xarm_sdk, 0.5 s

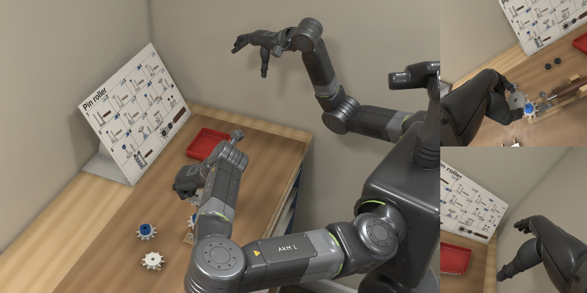R 597 -182 331, 38 -1 -92, 92 0 38, 96, tips 15 -12 123, 21 106 124, 4 106 125, -13 107 122, -28 104 102. L 458 232 178, 4 -15 -99, -97 -26 0, 23, tips 15 -20 124, 14 -71 125, 7 -45 63, -10 -42 56, -22 -41 51. Base. Camera -148 914 1100, 47 -61 -64, -78 -62 1
right.set_servo_cartesian([597.0, -182.1, 331.1, 157.4, 0.3, 90.0])
right.set_gripper_position(850)
right.move_thumb(15.0, -12.1, 123.1)
right.move_index(21.1, 105.7, 124.2)
right.move_middle(4.0, 106.3, 125.3)
right.move_ring(-12.5, 106.7, 121.6)
right.move_little(-28.1, 104.4, 102.2)
left.set_servo_cartesian([458.2, 232.0, 178.4, 179.8, -8.9, -75.1])
left.set_gripper_position(202)
left.move_thumb(14.8, -20.1, 124.3)
left.move_index(14.5, -70.9, 125.1)
left.move_middle(6.7, -44.9, 62.8)
left.move_ring(-10.4, -41.9, 56.1)
left.move_little(-21.8, -41.3, 51.3)
base.move(0.0, 0.0, 0.0)

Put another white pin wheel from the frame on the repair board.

right.set_servo_cartesian([597.8, -182.1, 330.6, 157.4, 0.4, 90.0])
right.move_thumb(14.9, -12.0, 123.1)
right.move_index(21.1, 105.6, 124.2)
right.move_ring(-12.6, 106.7, 121.6)
left.set_servo_cartesian([547.2, 241.3, 186.6, 180.2, -9.0, -74.8])
left.set_gripper_position(70)
left.move_thumb(16.3, -44.9, 118.2)
left.move_index(18.2, -46.6, 118.0)
left.move_middle(6.7, -44.9, 62.7)
left.move_ring(-10.6, -42.1, 55.7)
left.move_little(-21.1, -40.6, 51.5)
base.move(-0.1, 0.0, 0.0)
